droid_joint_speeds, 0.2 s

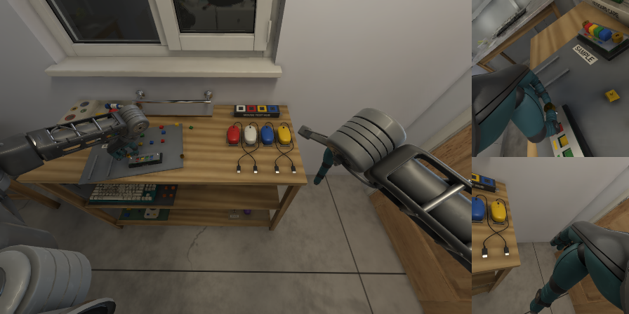R joints 97 15 -84 90 -119 88 -106, 578 39 236, 0 0 -100, 100 0 0, 96, tips 15 -12 123, 21 106 124, 4 106 125, -13 107 122. L joints 95 103 -110 103 63 -106 141, 261 674 42, -2 -1 -100, 78 -63 -1, 5, tips 18 -32 106, 18 -60 108, 6 -45 63, -10 -43 56. Torso joints 388. Camera 216 49 625, 46 40 -80, 66 -76 0

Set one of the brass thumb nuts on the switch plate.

[0.00, 0.00, 0.00, 0.01, 0.00, 0.00, 0.01, 0.00, 0.000, 0.000, 0.000, 0.000, 0.000, 0.000, 0.000, 0.000, 0.000, 0.000, 0.000, 0.000, -0.03, -0.04, -0.04, -0.03, 0.01, 0.03, 0.02, 1.00, 0.000, 0.000, 0.000, 0.000, 0.000, 0.000, 0.000, 0.000, 0.000, 0.000, 0.000, 0.000, 0.000]
